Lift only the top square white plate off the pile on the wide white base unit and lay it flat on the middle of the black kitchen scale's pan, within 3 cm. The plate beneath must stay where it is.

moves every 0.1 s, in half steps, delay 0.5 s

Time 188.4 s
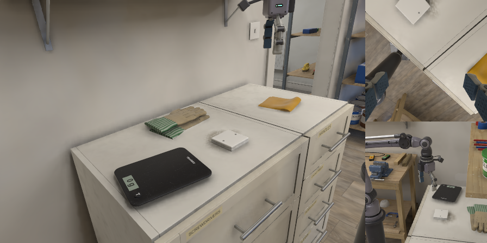C524 R559527431500600500508500600106

hold
R489508496500504500500
R473518492500512500500
R454536486500522500500
R438554482500530500500
R434566481500532500500
R438572482500534500500
R444578485500534500500
R450580485499534502500
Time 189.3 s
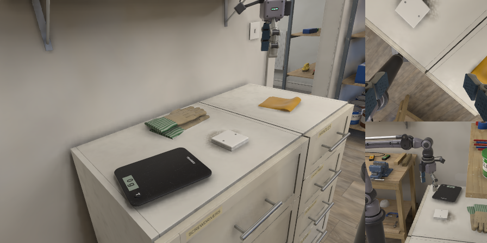C524 R554531429500600500516500599106

R456584487499534502500
R459586489500534500500
R466586489500534500500
R471582491499532502500
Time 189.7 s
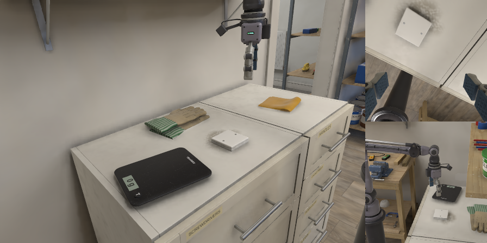C524 R540546425501600501540499592106

R477572493499528502500
R482558495500522500500
R488542498500514500500
R492526499500510500500
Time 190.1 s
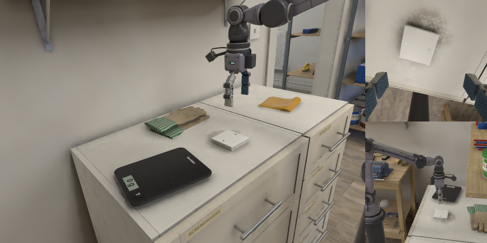C524 R532565423501600500562499578106

R496514499
hold
hold
R500502500
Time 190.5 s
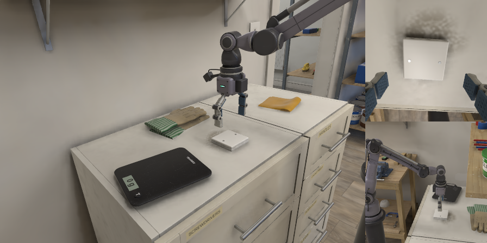C524 R528578422500600500574500567106

R500514500
R500526500
R502536501
R502538501
R500532500
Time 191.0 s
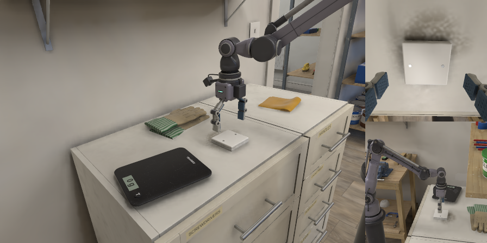C524 R527580421500600500576500565106

R500524500
R500514500
R500506500
R500502500
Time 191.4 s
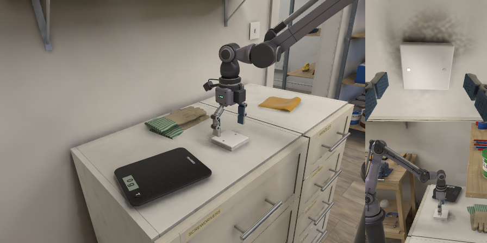C524 R527586421500600500576500565106

R500500500499500502500
R500500500499500502472
hold
hold
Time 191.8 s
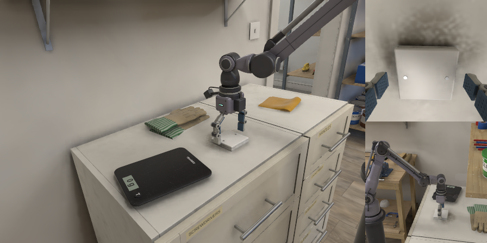C524 R527591421500600500576500565106

hold
R500498500
R500484500
R500468500
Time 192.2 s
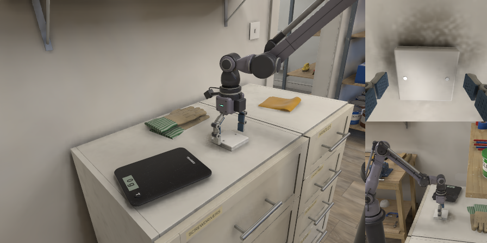C524 R527591421499600500576501565099

R500460500500500500490
R500462500
R500476500
hold
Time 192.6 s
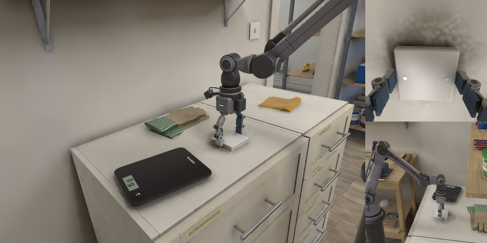C524 R527590421499600500576501565085

hold
hold
hold
hold
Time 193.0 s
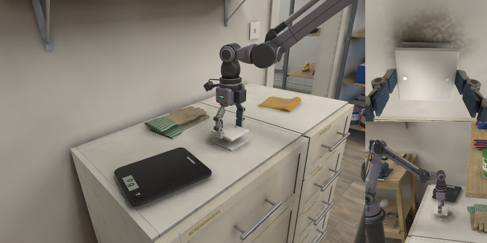C524 R527582421499600500576501565085

R480494486
R457488468
R436486449
R423486438
R416488433
R414492434498500499500
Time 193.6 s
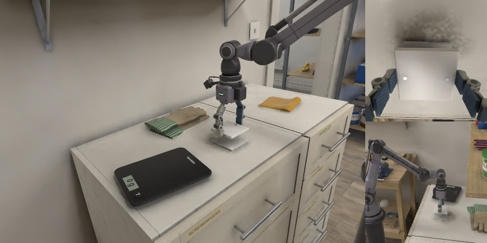C524 R526582420499600500576501565085

R414496434
R415500433
R415508433
R418516436
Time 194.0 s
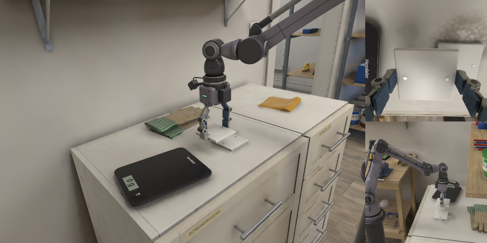C524 R511579408500600500576500565085

R429524445
R443532454
R462536470500500500500
R479534483
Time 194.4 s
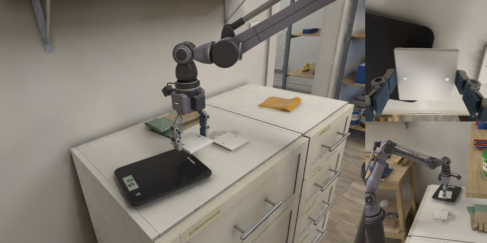C524 R492579393501600500576500565085

R491524495
R496512499
hold
hold
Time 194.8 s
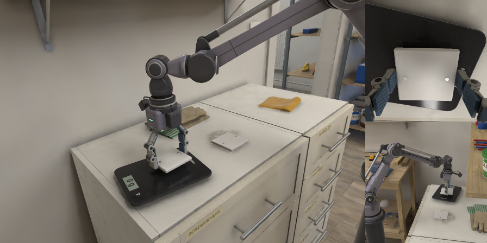C524 R480585383501600500576499565085

R502502501500500500521
hold
hold
hold
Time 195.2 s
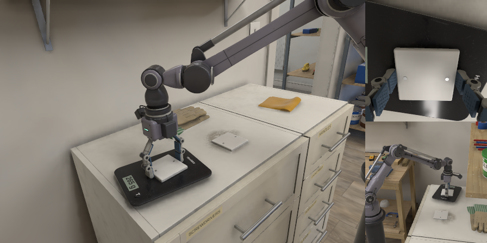C524 R479588382500600500576500565085

R500498500
R500486500
R500468500
R500448500
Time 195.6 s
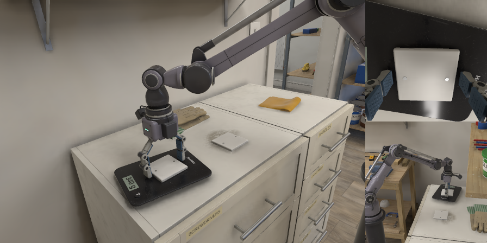C524 R479589382500600500576500565106

R500434500
R500428500
R500428500
R500436500
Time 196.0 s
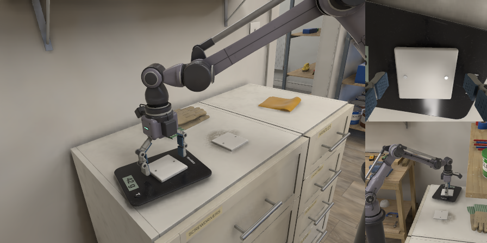C524 R479586382500600500576500565106

R500450500
R500472500
hold
hold
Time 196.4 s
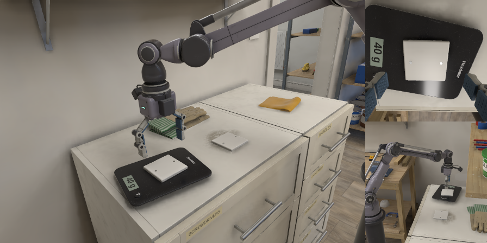C524 R479571382500600500576500565106

hold
hold
hold
hold
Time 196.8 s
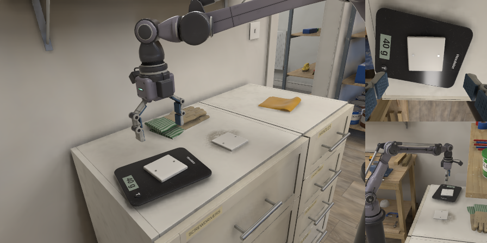C524 R479564382500600500576500565106

hold
hold
hold
hold
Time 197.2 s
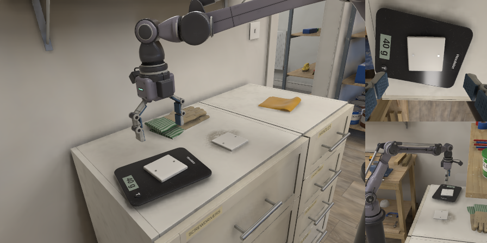C524 R479564382500600500576500565106

hold
hold
hold
hold
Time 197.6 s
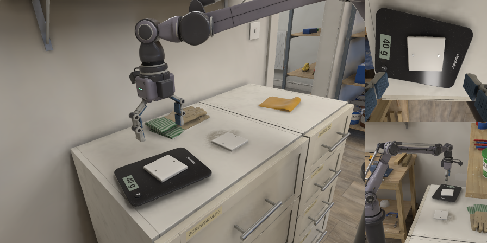C524 R479564382500600500576500565106

done
